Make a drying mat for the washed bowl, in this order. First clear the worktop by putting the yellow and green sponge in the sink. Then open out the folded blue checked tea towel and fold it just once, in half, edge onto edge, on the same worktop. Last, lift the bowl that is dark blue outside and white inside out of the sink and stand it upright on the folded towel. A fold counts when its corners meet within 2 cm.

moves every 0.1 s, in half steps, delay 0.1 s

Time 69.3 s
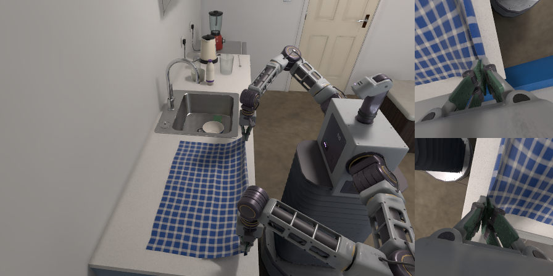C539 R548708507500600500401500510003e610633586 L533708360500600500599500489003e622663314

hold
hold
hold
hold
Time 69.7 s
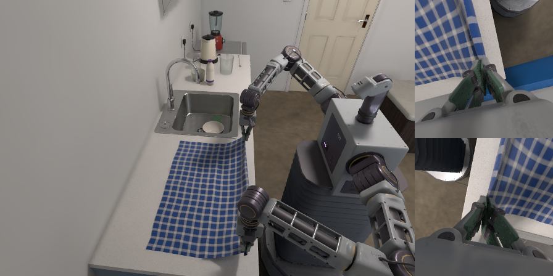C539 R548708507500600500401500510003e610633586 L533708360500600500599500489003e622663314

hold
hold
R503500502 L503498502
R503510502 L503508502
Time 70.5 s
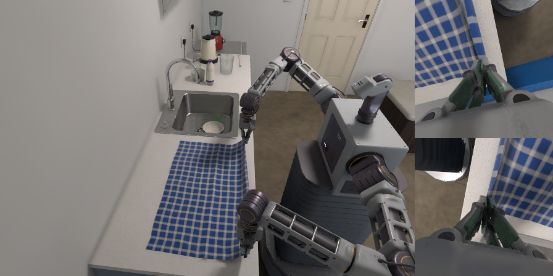C539 R549715507500600500401500511003e609636586 L533715359501600500599499489003e623665314

R492538505 L493536503
R488534504e482508487 L488532504499500502500
R486532503 L486530503
R486528503 L486528503e481490507
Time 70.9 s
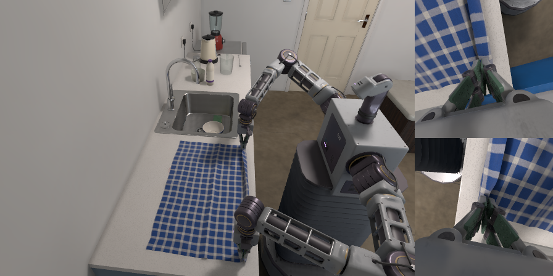C539 R545724508500600499401500511003e606638585 L530724360500600499599500490003e621665315

R489524503 L489524503
R495514504
R501506503 L502504501
hold
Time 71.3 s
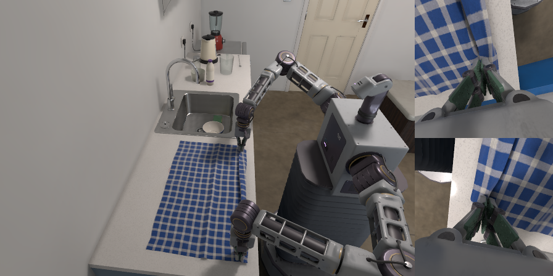C539 R544727508500600499401500511003e605639584 L529727360500600499599500490003e619664315

hold
hold
R503498502502500501506 L503498499500500500506
R506498501 L507498500
R512498500500500500514 L512498500500500500513
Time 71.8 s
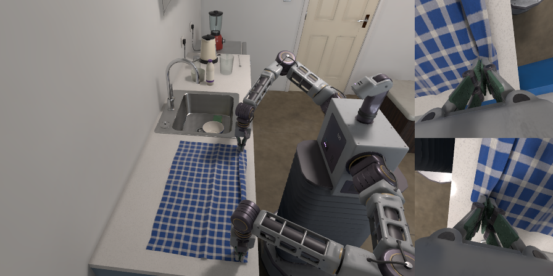C539 R545727508500600500401500511008e604639584 L529727360500600500599500490008e620664315

R512498500 L513496501
R513498501500500500509 L513496501500500500509
R513498501 L511496502
R512498500500500500509 L512496500500500500509
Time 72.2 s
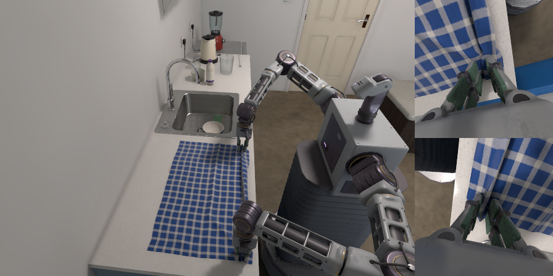C539 R547727508500600500401500511025e605639585 L531727360500600500599500490025e621665314

R512498500 L512496500
R512498500500500500509 L512496500500500500509
R512498500 L512496500
R511498502500500500509 L512498500500500500509
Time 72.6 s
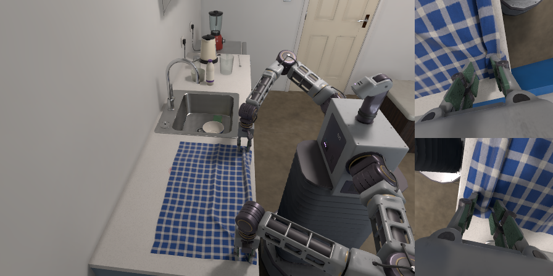C539 R549727507500600500401500511042e606639585 L533727360500600500599500490042e623666314

R511498502 L512496500
R509498501 L509496501
hold
hold
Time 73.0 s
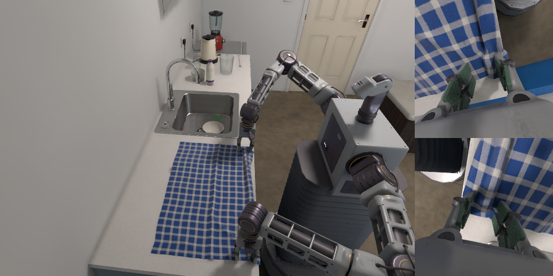C539 R550727507500600500401500511050e606639586 L535727359500600500599500490050e625667313

hold
R502482501 L501482503
R499466502 L501464503
R490444505 L492442502
R478432510 L478432501
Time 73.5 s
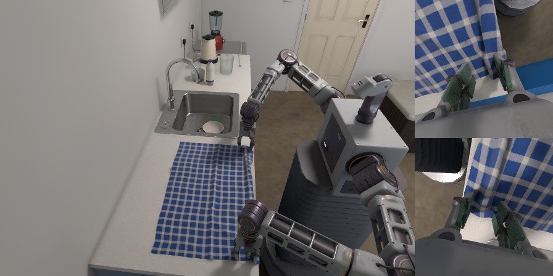C539 R550723507500600500401500511050e608637586 L534723359500600500599500490050e624666314

R446440516 L449440499
R416462521498498499497e475496473 L424460498497500501497
R396482528 L405480498
R395494529500500500500 L402492496e421460545
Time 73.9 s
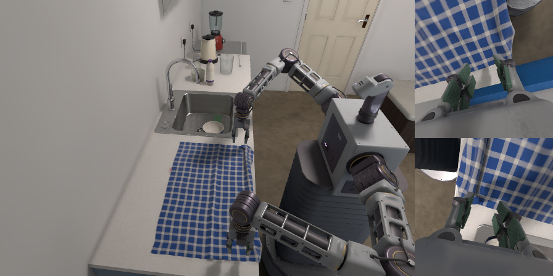C539 R533712511501600499401501510047e604636582 L519712359501600499599499490047e612659319

R405498528 L411498497
R423498523 L428496495
R443498516 L447496498
R462498512 L466496498
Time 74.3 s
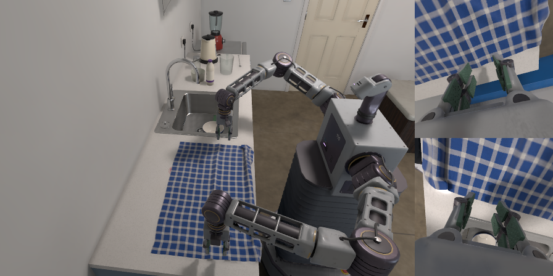C539 R516712516501600499401501510047e597640576 L503712358501600499599499490047e599654327

R482498506 L484498499
hold
hold
hold
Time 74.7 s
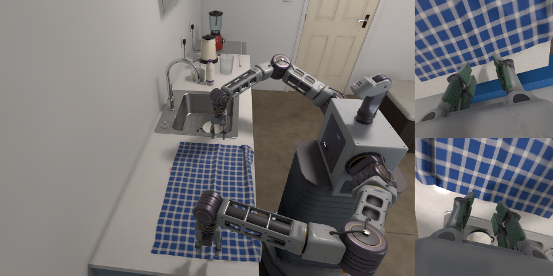C539 R513712516500600499401500510047e596640574 L500712358500600499599500490047e598654328

R502508497 L505506508
R501518487500502500500 L506516513500496500500
R502532478502504501500 L507532519501492498500
R502540473502504501500e480508476 L508538521502492501500
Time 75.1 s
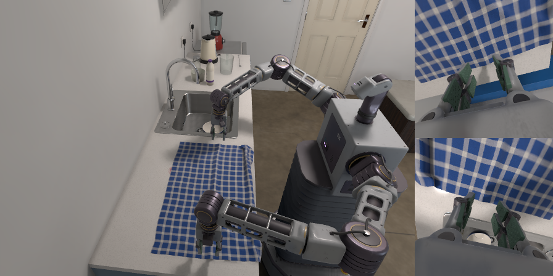C539 R513715514500600499401500511047e594641573 L501715359500600499600500492047e597655328

R504542479 L507540519502494501500
R503536488500502500500 L506534513500496500500
R504530498 L505530508
R503526502 L504524505
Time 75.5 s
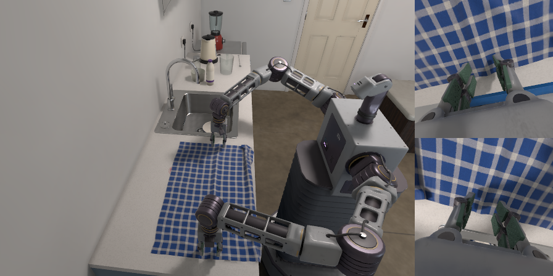C539 R513725510500600500401500513047e591643570 L502724362500600500600500496047e597657328

R503514502 L504514500
hold
hold
hold
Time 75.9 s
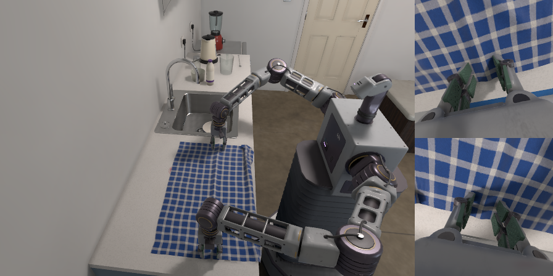C539 R513727510500600500401500513047e591644570 L502727362500600500600500496047e597658328

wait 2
L501498503
R503500502
R503502502 L503500502
R503504502 L503500502
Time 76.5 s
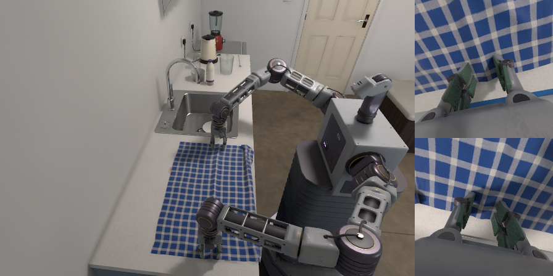C539 R513727510500600500401500513047e591644571 L502727362500600500600500496047e596658328

L503500502
L502498501
hold
hold
hold
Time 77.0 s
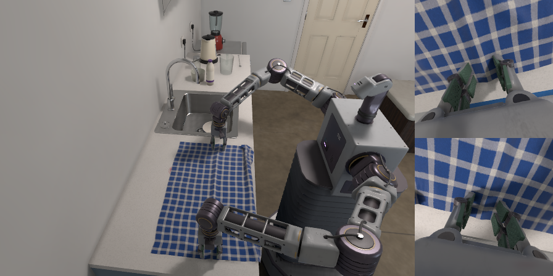C539 R513727510500600500401500513047e591644571 L502728362500600500600500496047e596658328

L503498502
R502502501
L502500501
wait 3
R502502501500500500490 L503500499500500500490
R503502499500500500490 L504500498500500500490
R502502497500500500490 L502500497500500500490
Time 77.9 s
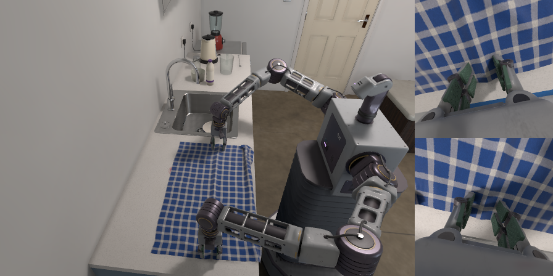C539 R513727510500600500401499513040e591644570 L502728362500600500600500496037e597658328

R503504495500500500490 L502502497500500500490
R503502495498500499490 L501502494500500500490
R503502495498500499490 L501502494500500500490
R500502496500500500490 L501500494500500500490
